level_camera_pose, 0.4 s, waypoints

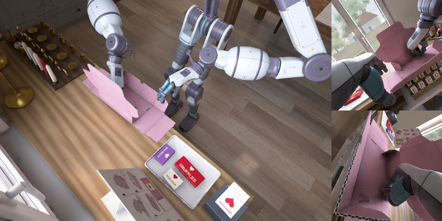R -228 935 702, -48 86 -15, 33 2 -94, 0, tips 19 45 153, 28 62 154, 6 64 152. L 64 869 652, -35 89 -28, 67 45 59, 80, tips 22 -8 154, 30 -109 154, 6 -108 154. Camera 1720, 5 83 55, 100 -6 0
R443734425452586485533502406000t500500500i500500500m500500500 L516717413465589472567545559080t500500500i500500500m500500500

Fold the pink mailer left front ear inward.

R443737426452587487533504406000t505523492i501487494m500497499 L528731424450579464562561549081m501500500
